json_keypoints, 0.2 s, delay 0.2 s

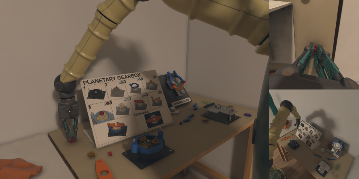R 865 -71 33, 1 0 -100, 58 81 0, 12. Base. Camera 198 386 431, 56 -79 -26, -82 -57 -3
{"arm": {"points": [864.4, -70.5, 152.7, 855.9, -83.5, 32.6, 874.4, -57.7, 32.7]}, "base": [0.0, 0.0, 0.000]}

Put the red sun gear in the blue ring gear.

{"arm": {"points": [863.6, -70.8, 169.3, 856.0, -82.6, 49.3, 872.7, -59.3, 49.4]}}
